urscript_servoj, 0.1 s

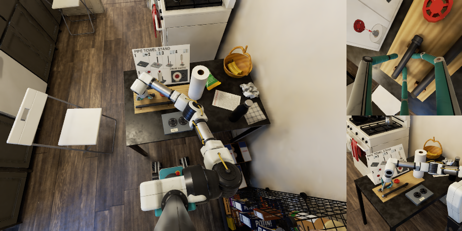R joints 68 0 -64 56 -140 82 49, 700 122 30, 33 0 -94, -94 0 -33, 44, tips 0 -28 200, 25 16 200, -24 16 200. Torso joints 316. Camera 89 -12 1075, 37 -6 -93, -15 -99 0
servoj([1.1893, -0.0071, -1.1169, 0.9718, -2.4477, 1.4301, 0.8495])
rq_move(191)
set_thumb([0.000, -0.028, 0.200])
set_index([0.025, 0.016, 0.200])
set_middle([-0.024, 0.016, 0.200])
set_torso([0.316])

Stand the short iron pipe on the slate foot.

servoj([1.1895, -0.0068, -1.1166, 0.9715, -2.4489, 1.4278, 0.8495])
rq_move(203)
set_thumb([0.000, -0.013, 0.198])
set_index([0.024, 0.014, 0.200])
set_middle([-0.024, 0.014, 0.200])
